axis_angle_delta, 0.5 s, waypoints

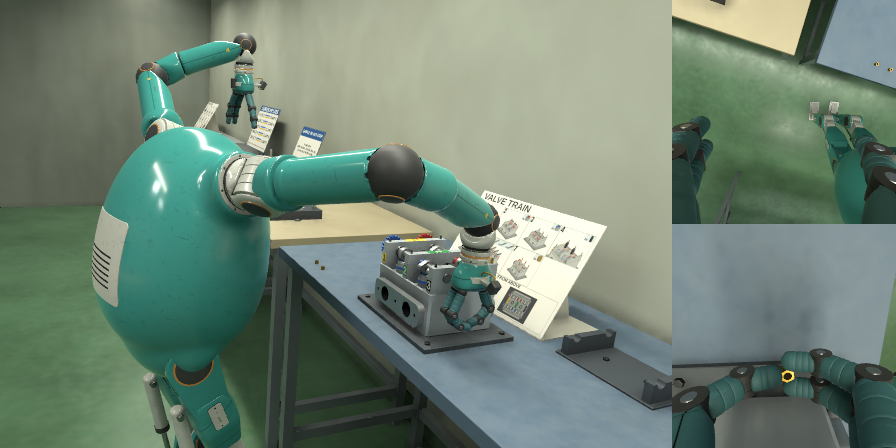R 356 -520 922, 0 0 -100, -97 23 0, 0, tips 0 -10 129, 12 6 131, -12 6 131. L 337 429 1256, 0 0 -100, 0 -100 0, 126, tips 0 75 145, 12 -74 147, -12 -74 147. Base. Camera -558 -1203 1400, 61 76 -24, 79 -61 7

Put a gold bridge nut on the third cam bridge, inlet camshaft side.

right position: -0.4 4.5 10.9; rotation: 0.00 0.03 1.00 17.0; thumb: 0.0 0.2 -0.1; index: 0.0 -0.1 -0.1; middle: 0.0 -0.1 -0.1
left position: 0.0 0.0 0.0; rotation: 0.40 0.89 0.20 0.2
base: 0.0 0.0 0.0
